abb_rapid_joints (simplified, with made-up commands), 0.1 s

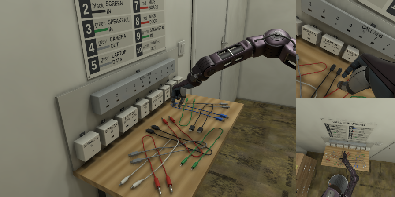R joints 116 0 -119 77 92 -39 73, 562 166 1019, -6 25 -97, 96 28 1, 4, tips 13 27 105, 13 52 105, 6 37 63, -8 34 55, -18 33 50. Torso joints 626. Base. Camera -95 731 1422, 77 -49 -40, -56 -83 -5
MoveAbsJ [115.6,-0.1,-118.8,77.3,92.0,-38.7,72.6], v10, fine, tool0;
g_MoveTo 4.2;
Set_thumb [12.8,27.4,104.8];
Set_index [13.2,51.7,105.1];
Set_middle [5.8,36.7,62.6];
Set_ring [-8.4,33.8,55.3];
Set_little [-17.5,33.2,49.6];
Set_torso [625.7];
Set_base [0.0,0.0,0.0];

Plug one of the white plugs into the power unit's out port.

MoveAbsJ [115.7,0.1,-118.9,77.5,92.0,-38.6,72.7], v80, fine, tool0;
Set_thumb [12.9,27.3,104.9];
Set_index [12.9,51.8,105.9];
Set_ring [-8.4,33.9,55.0];
Set_little [-17.2,33.2,49.6];
Set_base [1.7,38.2,-3.9];
